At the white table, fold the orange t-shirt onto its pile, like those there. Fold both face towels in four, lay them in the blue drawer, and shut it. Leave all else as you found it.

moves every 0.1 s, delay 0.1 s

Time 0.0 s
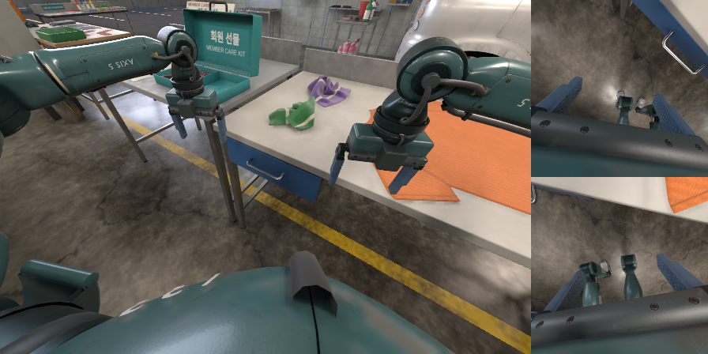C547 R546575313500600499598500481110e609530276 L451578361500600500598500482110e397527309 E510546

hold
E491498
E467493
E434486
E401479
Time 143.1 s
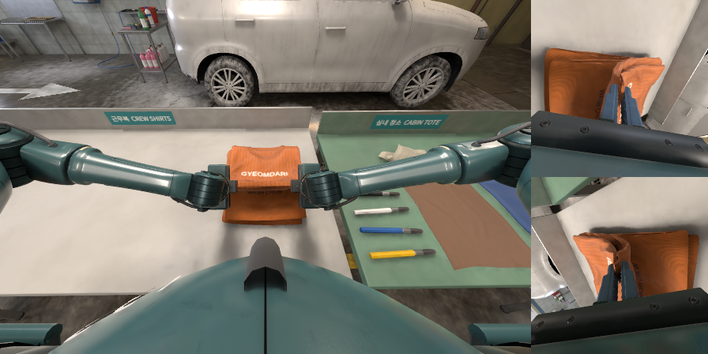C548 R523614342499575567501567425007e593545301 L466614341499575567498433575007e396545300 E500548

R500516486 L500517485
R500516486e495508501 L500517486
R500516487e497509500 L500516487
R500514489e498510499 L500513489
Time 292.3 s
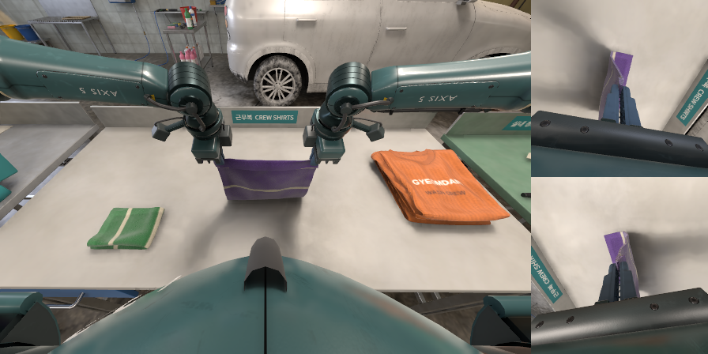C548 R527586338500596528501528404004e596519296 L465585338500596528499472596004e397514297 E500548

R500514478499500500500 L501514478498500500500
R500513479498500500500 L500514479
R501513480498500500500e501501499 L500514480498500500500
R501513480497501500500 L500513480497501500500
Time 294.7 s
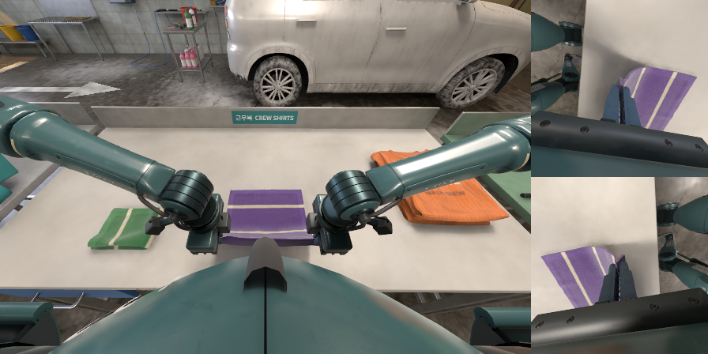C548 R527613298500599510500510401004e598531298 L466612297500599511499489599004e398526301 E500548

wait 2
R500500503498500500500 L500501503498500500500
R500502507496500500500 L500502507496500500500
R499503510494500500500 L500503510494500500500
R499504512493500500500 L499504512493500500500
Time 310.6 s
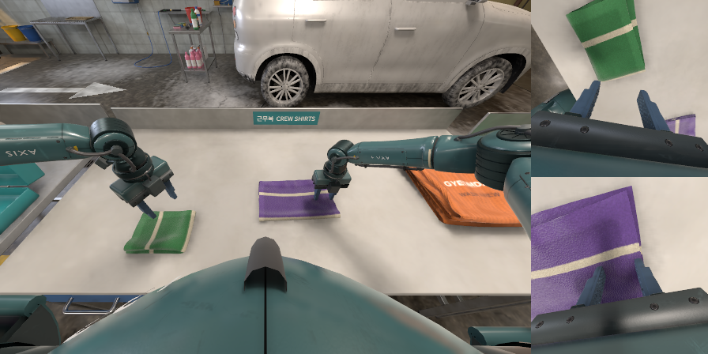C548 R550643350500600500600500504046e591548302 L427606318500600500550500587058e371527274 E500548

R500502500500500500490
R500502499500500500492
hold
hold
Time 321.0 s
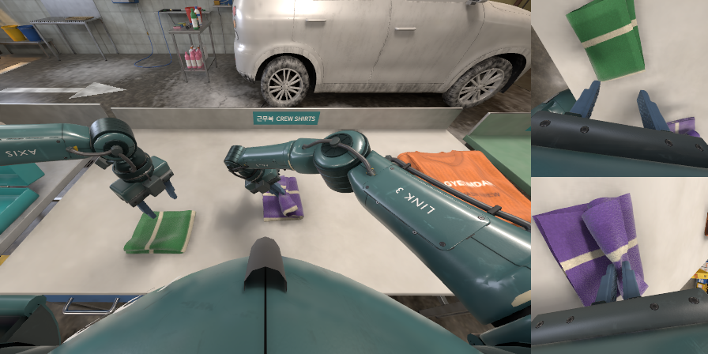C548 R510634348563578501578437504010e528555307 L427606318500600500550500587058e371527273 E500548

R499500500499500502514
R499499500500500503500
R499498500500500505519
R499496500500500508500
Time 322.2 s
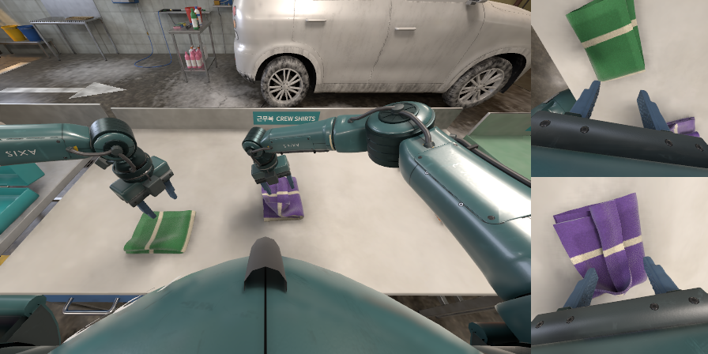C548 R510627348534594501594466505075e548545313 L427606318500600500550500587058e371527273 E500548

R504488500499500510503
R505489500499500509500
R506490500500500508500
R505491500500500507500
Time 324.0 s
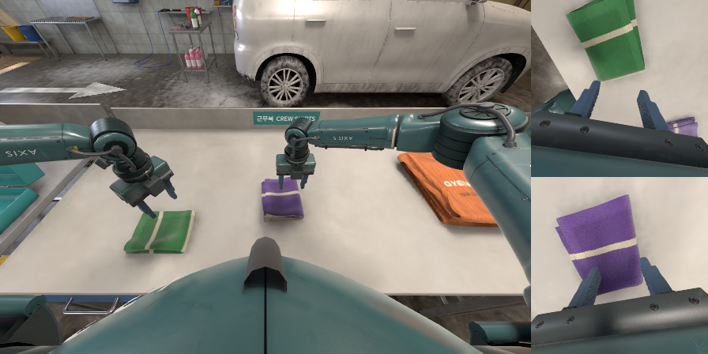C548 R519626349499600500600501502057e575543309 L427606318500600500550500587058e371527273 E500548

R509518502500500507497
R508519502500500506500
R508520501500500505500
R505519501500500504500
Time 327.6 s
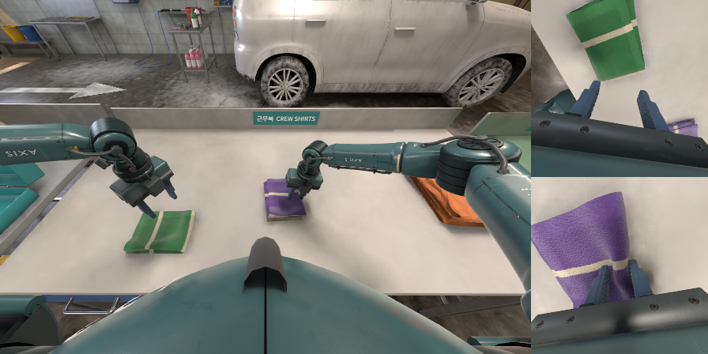C548 R523642350485599500599515501027e582555305 L427606318500600500550500587058e371527274 E500548

R501501500500500499500
hold
R501501500500500500492
hold
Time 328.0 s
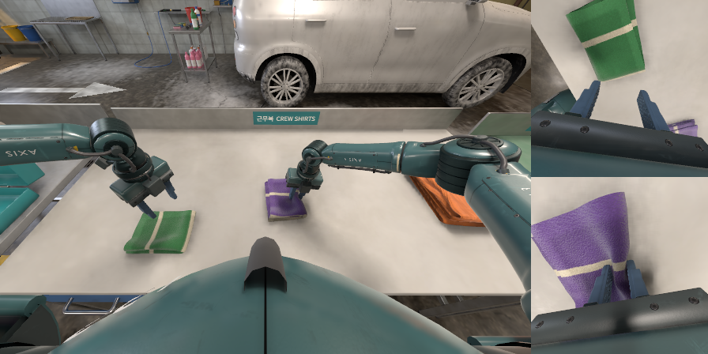C548 R523642350486599500599514501020e582555305 L427606318500600500550500587058e371527274 E500548

hold
R501501500500500499491
hold
R501501499500500499497
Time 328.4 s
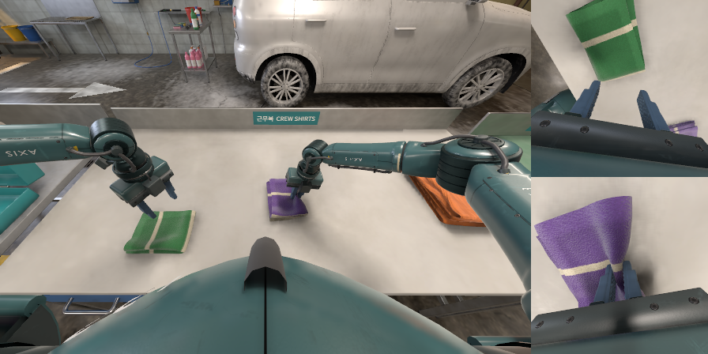C548 R523642350486599500599514501013e582555305 L427606318500600500550500587058e371527274 E500548

R501502499500500500493
R501501500
R501501500
hold
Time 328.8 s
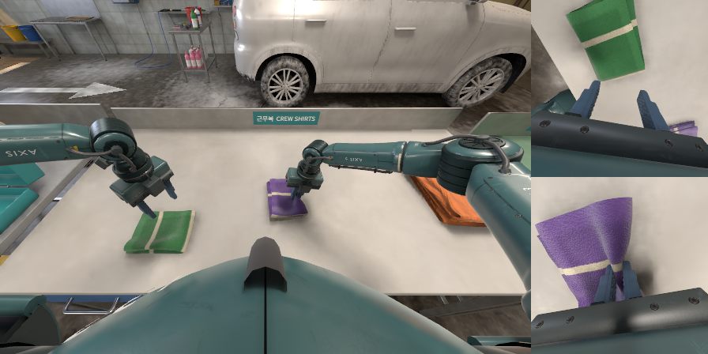C548 R523642350485599500599515501012e582555305 L427606318500600500550500587058e371527274 E500548

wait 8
R500496499500500498500
R500490499
R498483499500500497500
R497478499500500497500
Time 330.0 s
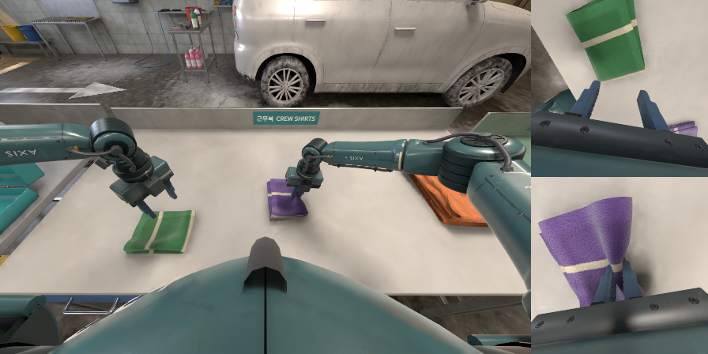C548 R523640350487599500599513501012e582553305 L427606318500600500550500587058e371527273 E500548

R494474498499500497500
R493472497499500497500
R492471496500501496500
R492472495500501496500e495481504
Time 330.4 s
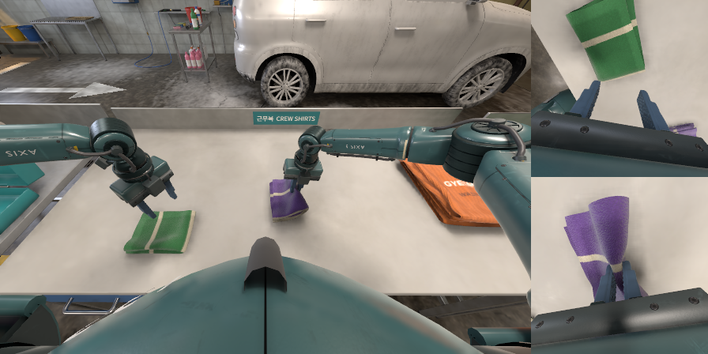C548 R521629349491600500600509502012e582547306 L427606318500600500550500587058e371527273 E500548

R494471495500501496500e496479503
R496471494500502497500
R497470492500503497500
R499472491499503497500
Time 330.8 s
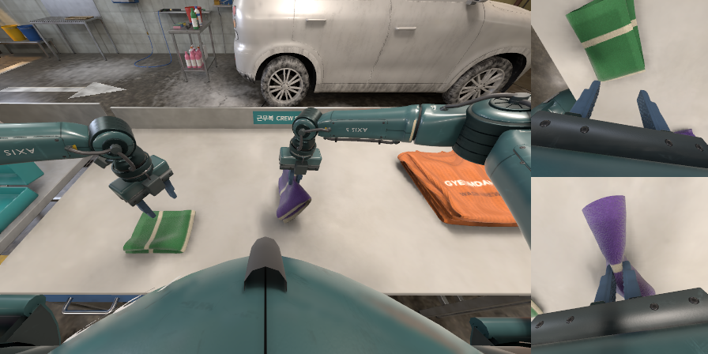C548 R518616347496600500600504500012e580538308 L427606318500600500550500587058e371527273 E500548

R500472491499504497500
R502473491500506498500
R507473490500507499500
R513475490499508500500
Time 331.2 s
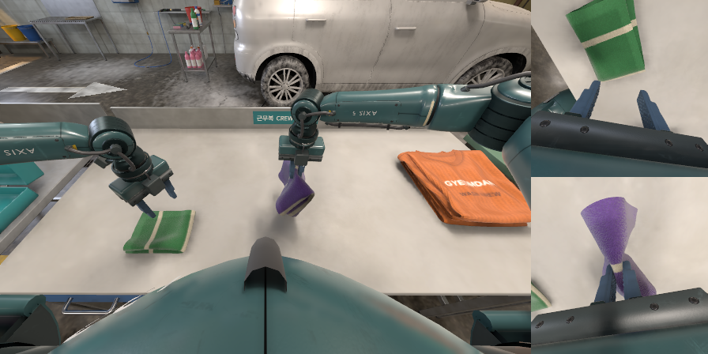C548 R518603343500600500600500493012e582532307 L427606318500600500550500587058e371527273 E500548

R516476490499508500500
R519476490500509499500
R520478489500509499500
R520481490500509500500
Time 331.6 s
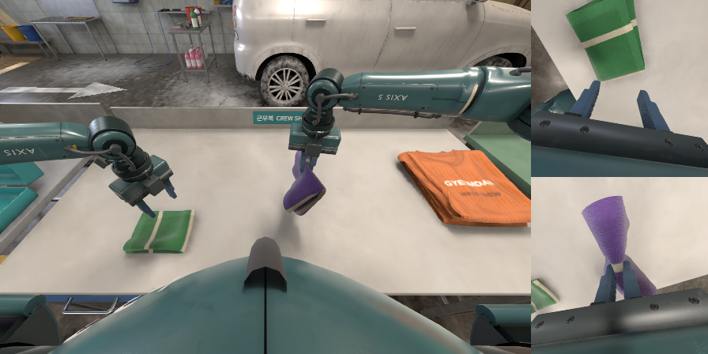C548 R525593339500600500598500482012e589526302 L427606318500600500550500587058e371527273 E500548

R520483490500510500500
R521485490499511500500
R522486491499511500500e518492485
R523487491500511500500e519492483
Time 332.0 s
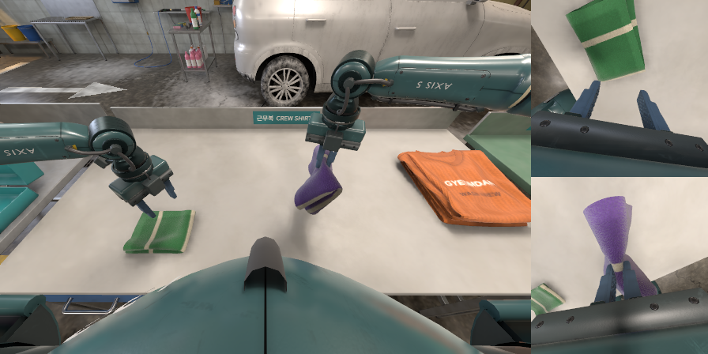C548 R533585334500600500595500468012e598523296 L427606318500600500550500587058e371527273 E500548

R523488491500511500500
R523490491500511500500
R523490492500511500500
R523490491499511499500
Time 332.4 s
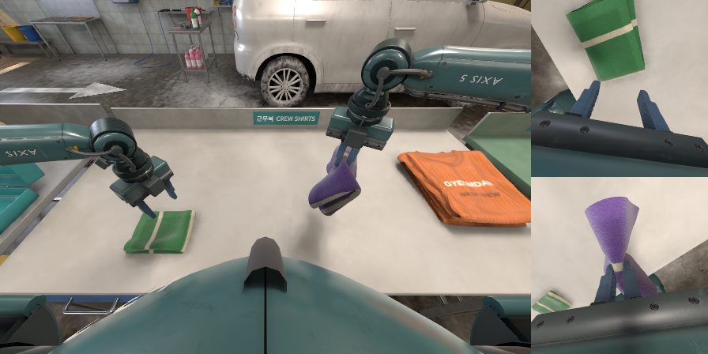C548 R542581331499600500589501455012e606521289 L427606318500600500550500587058e371527273 E500548

R522490491499511499500
R520491492500511500500
R518492493500511500500
R517493494500509500500
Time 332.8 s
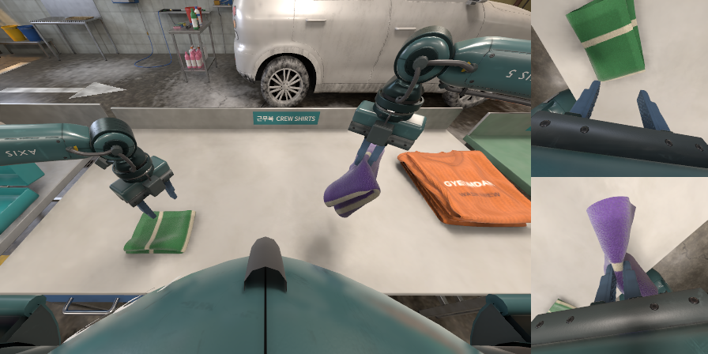C548 R553576327500600500580500439012e612522281 L427606318500600500550500587058e371527273 E500548

R513495495500507500500
R510497496500506500500
hold
R502499500
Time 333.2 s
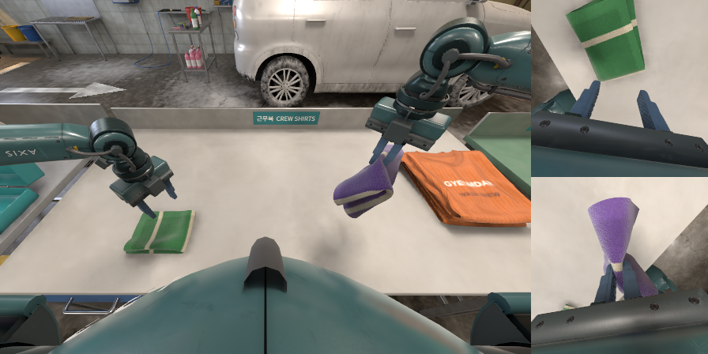C548 R559574324500600500572500431011e616522276 L427606318500600500550500587058e371527273 E500548

hold
hold
hold
hold
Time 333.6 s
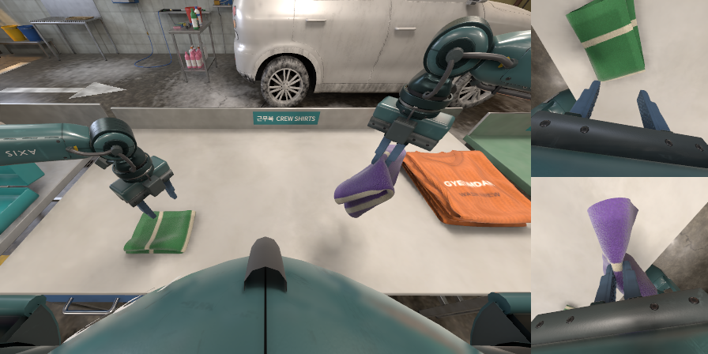C548 R559574324500600500572500430011e616522276 L427606318500600500550500587058e371527273 E500548

hold
hold
hold
hold
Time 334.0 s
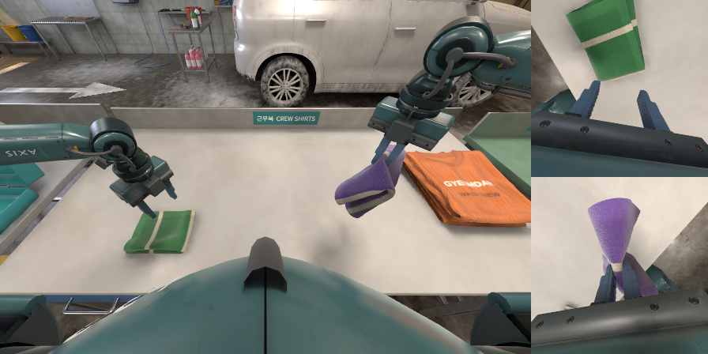C548 R559574324500600500572500430011e616522276 L427606318500600500550500587058e371527273 E500548

hold
hold
hold
hold
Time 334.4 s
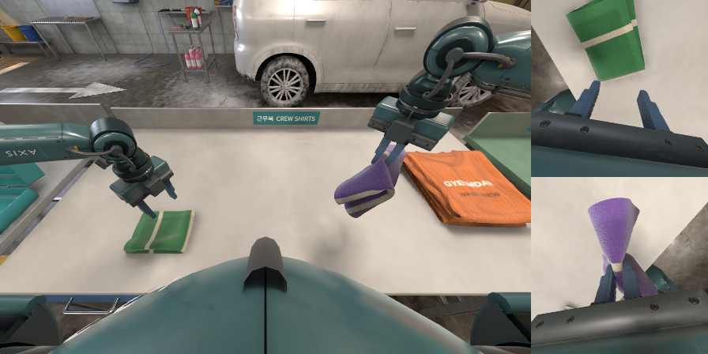C548 R559574324500600500572500430011e616522276 L427606318500600500550500587058e371527273 E500548

hold
hold
hold
hold
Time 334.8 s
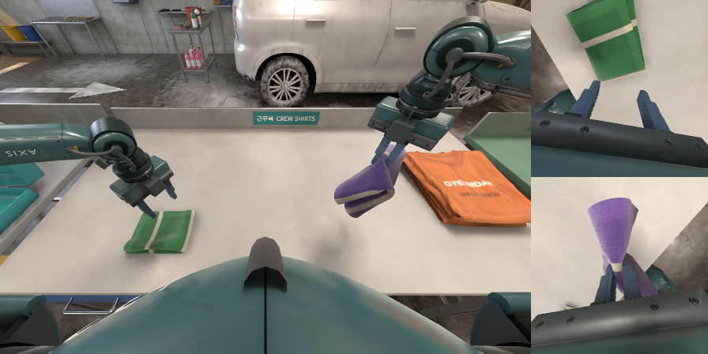C548 R559574324500600500572500430011e616522276 L427606318500600500550500587058e371527273 E500548

hold
R500500500500501500500
hold
hold
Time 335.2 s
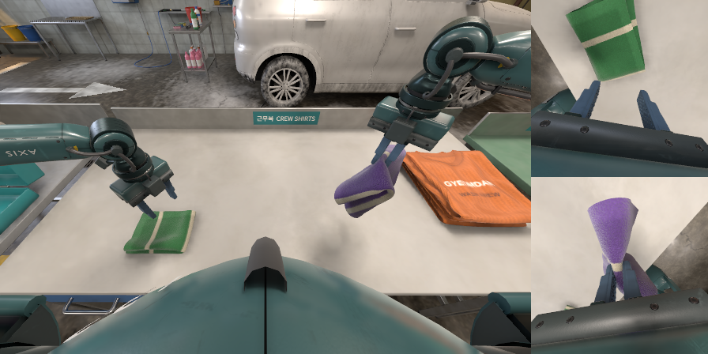C548 R559574324500600500572500430011e616522276 L427606318500600500550500587058e371527273 E500548

B497500504
B489502517
B478505535
B468508551
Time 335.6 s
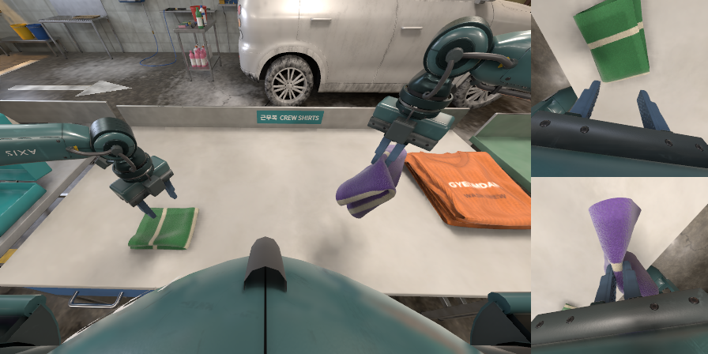C549 R559574324499600500571500430011e617522274 L426606318500600500550500587058e371527276 E500548

B461509560
B458509564
B460509562
B465508554
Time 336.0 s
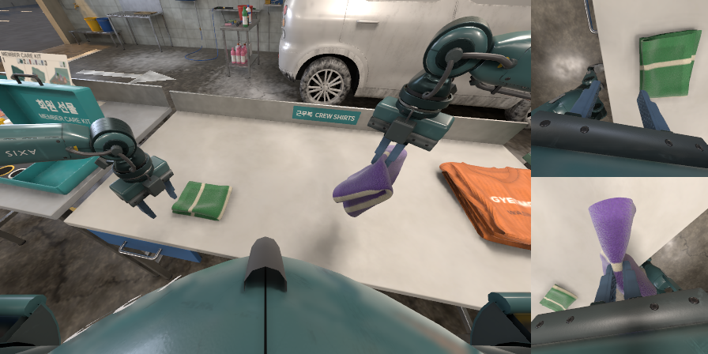C548 R559574324500600500571500430012e618522275 L427606318500600500550500587058e373527279 E500548

B474506541
R500501501500499500500 B486503523
B496501509
B501501508
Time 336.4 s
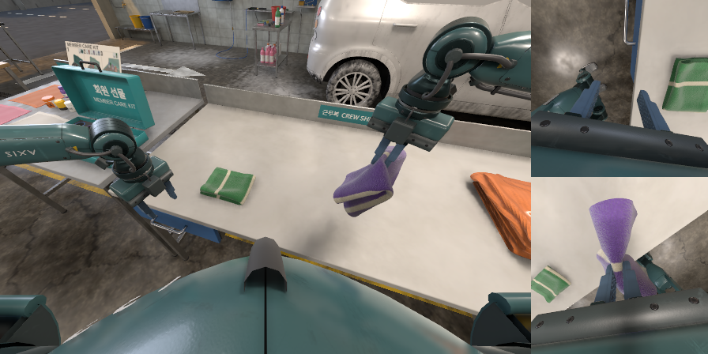C548 R559573324500600501571500430012e617522276 L427606318501600500550500587058e371527274 E500548

B502502518
B502504530
B502506540
B502508549
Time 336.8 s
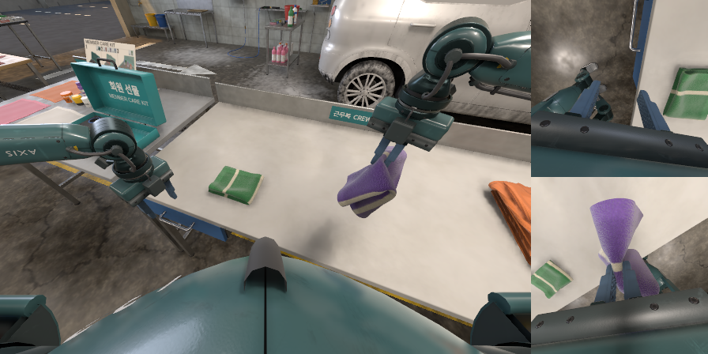C548 R559574324500600500571500430012e617522274 L427606318500600500550500587058e372527275 E500548

B502509558
B502509565
B502510570
B502511574
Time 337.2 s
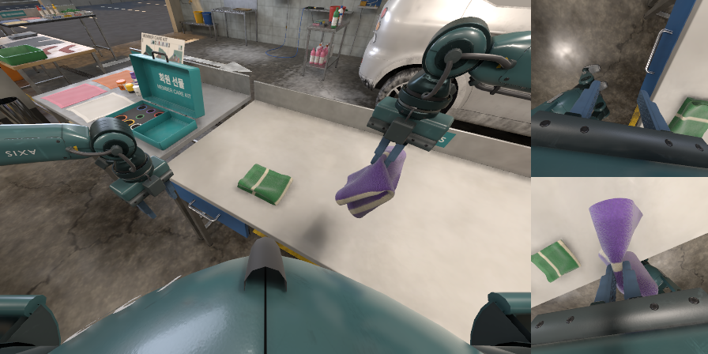C548 R559574324500600500571500430012e618522273 L427606318500600500550500587058e373527276 E500548

B502512579
B503512580
B503511579
B503511578
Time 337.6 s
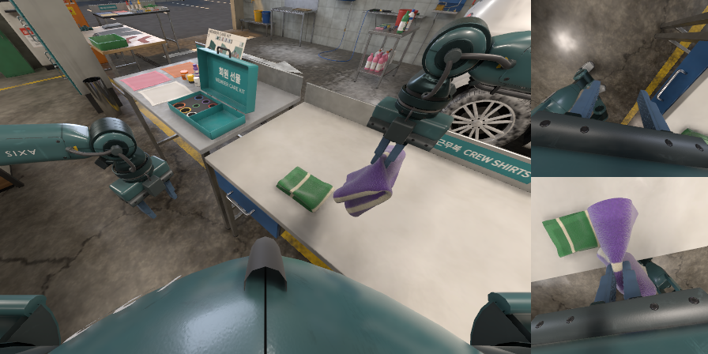C548 R559574324500600500571500430012e619522272 L427606318500600500550500587058e373527277 E500548

B502511575
B502510571
B502510567
B503509560
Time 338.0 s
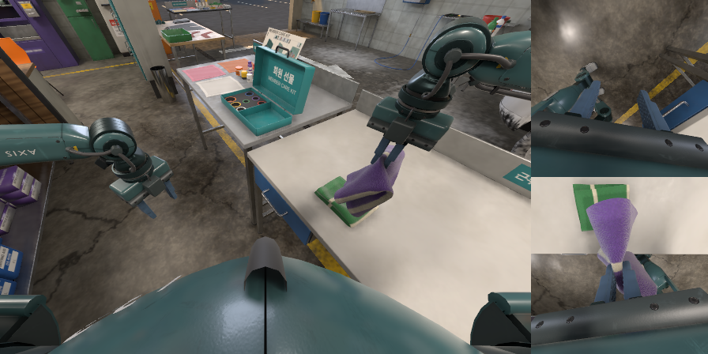C548 R559574324500600500571500430012e618522273 L427606318501600500550500587058e373527276 E500548

B502507552
B502506543
B501505533
B501503522
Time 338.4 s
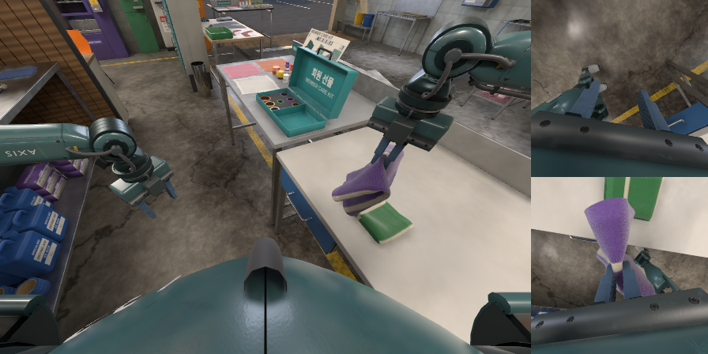C548 R559574324500600500571500430012e617522274 L427606318500600500550500587058e372527275 E500548

B500501511
hold
hold
hold
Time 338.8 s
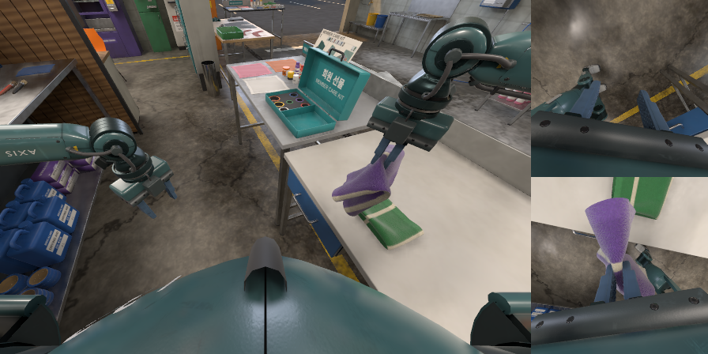C548 R559574324500600500571500430012e616522276 L427606318500600500550500587058e371527273 E500548

hold
hold
hold
hold
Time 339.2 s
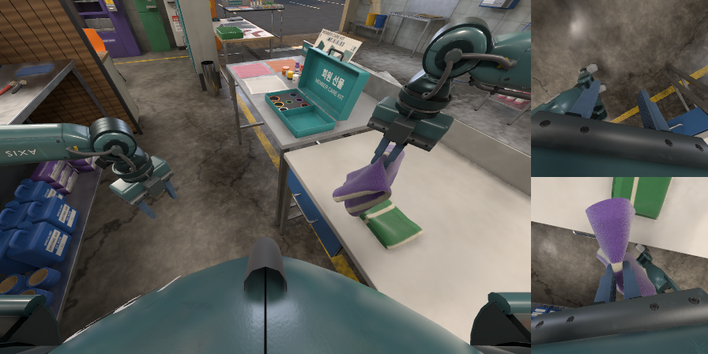C548 R559574324500600500571500430012e616522276 L427606318500600500550500587058e371527273 E500548

hold
hold
hold
hold
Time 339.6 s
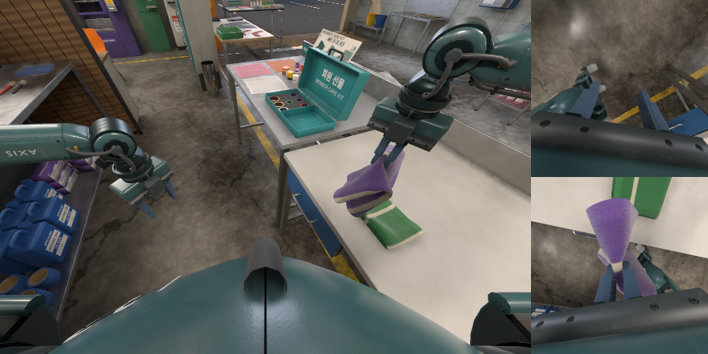C548 R559574324500600500571500430012e616522276 L427606318500600500550500587058e371527273 E500548

hold
hold
hold
hold
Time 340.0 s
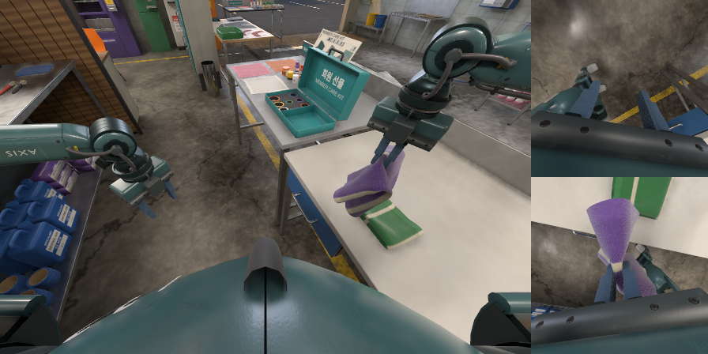C548 R559574324500600500571500430012e616522276 L427606318500600500550500587058e371527273 E500548

hold
hold
hold
hold
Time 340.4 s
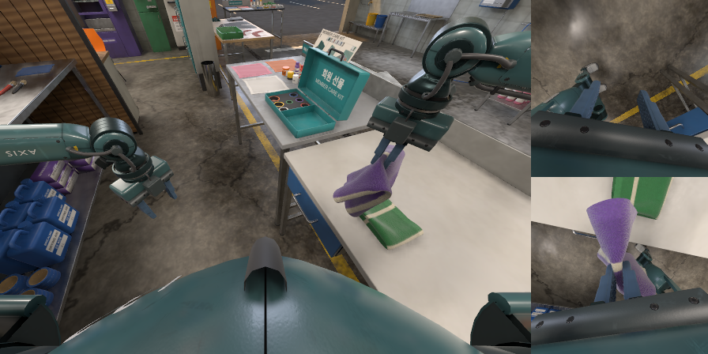C548 R559574324500600500571500430012e616522276 L427606318500600500550500587058e371527273 E500548

hold
hold
hold
hold
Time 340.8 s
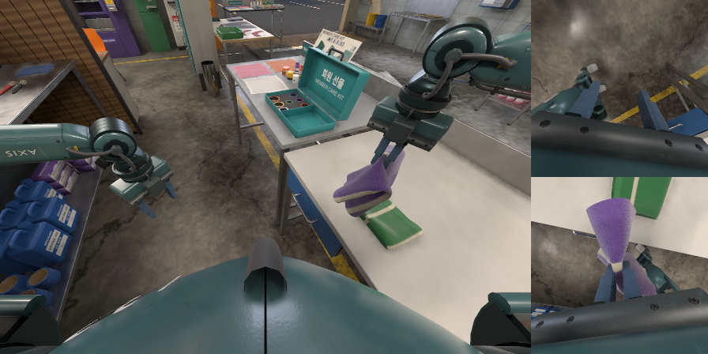C548 R559574324500600500571500430012e616522276 L427606318500600500550500587058e371527273 E500548

hold
hold
hold
hold
